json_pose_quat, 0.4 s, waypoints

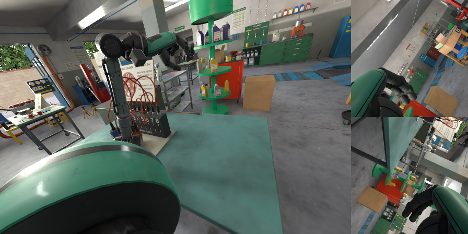R 483 -275 1057, 93 16 -33, -18 98 -5, 24, tips 15 27 124, 23 66 126, 6 67 125, -10 40 66, -21 39 60. L 390 463 1204, 65 27 -71, -76 19 -62, 24, tips 15 -27 124, 23 -66 125, 7 -67 125, -10 -41 66, -22 -39 60. Base. Head 60 22. Camera 147 80 1238, 37 80 -47, 85 -50 -19
{"right": {"position": [0.483, -0.275, 1.057], "rotation": [0.579, -0.089, 0.810, 0.034], "gripper": 0.024, "thumb": [0.015, 0.027, 0.124], "index": [0.023, 0.066, 0.126], "middle": [0.006, 0.067, 0.125], "ring": [-0.010, 0.040, 0.066], "little": [-0.021, 0.039, 0.060]}, "left": {"position": [0.390, 0.463, 1.204], "rotation": [0.358, -0.624, 0.683, -0.127], "gripper": 0.024, "thumb": [0.015, -0.027, 0.124], "index": [0.023, -0.066, 0.125], "middle": [0.007, -0.067, 0.125], "ring": [-0.010, -0.041, 0.066], "little": [-0.022, -0.039, 0.060]}, "base": [0.000, 0.000, 0.000], "head": [1.049, 0.384]}

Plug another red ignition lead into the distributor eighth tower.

{"right": {"position": [0.484, -0.274, 1.057], "ring": [-0.010, 0.040, 0.065]}, "left": {"position": [0.489, 0.567, 1.141], "rotation": [0.344, -0.728, 0.573, -0.156], "thumb": [0.015, -0.028, 0.124], "middle": [0.007, -0.068, 0.125], "ring": [-0.010, -0.041, 0.065]}, "head": [1.047, 0.384]}
